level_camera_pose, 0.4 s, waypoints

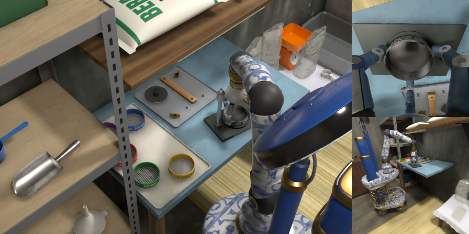R 214 1289 1189, 1 100 0, -100 1 -3, 84, tips 0 -54 147, 44 24 147, -41 23 146. Base. Camera 2091, 0 74 67, 100 0 0
R554822547501600500400501497084t500500500i500500500m500500500 B500500500

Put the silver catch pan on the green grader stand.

R554822547501600501400501497087t500498500i501501500m498501500
